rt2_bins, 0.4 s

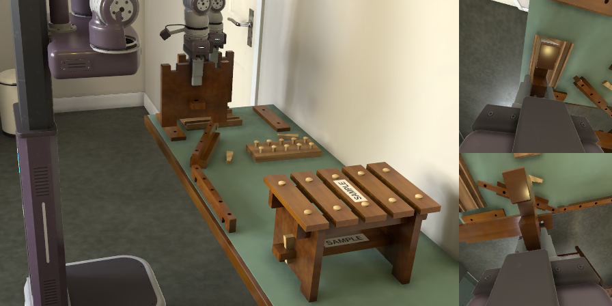R 296 -153 259, 0 0 -100, 0 -100 0, 22. L 461 194 184, -1 0 -100, 3 -100 0, 22. Base. Camera -231 -1827 842, 33 85 -42, 94 -34 5

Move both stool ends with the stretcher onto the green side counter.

0 128 128 128 128 128 128 255 128 128 170 128 128 128 254 128 128 128
